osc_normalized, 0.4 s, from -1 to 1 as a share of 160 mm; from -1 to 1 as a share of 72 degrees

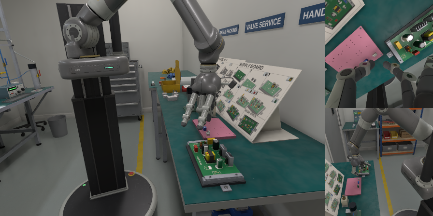R 415 422 890, 4 -4 -100, 60 -80 5, 21, tips 0 -23 176, 30 124 157, 0 21 178, -30 123 159. Base. Camera 1007 62 1159, -91 28 -31, 31 95 -4

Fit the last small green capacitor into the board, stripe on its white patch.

[-0.497, 0.182, -0.076, 0.000, 0.000, -0.058, 0.72, 0.000, 0.000, 0.000, 0.000, 0.000, 0.000, 0.000, 0.000, 0.000, 0.000, 0.000, 0.000, 0.000, 0.000, 0.000]
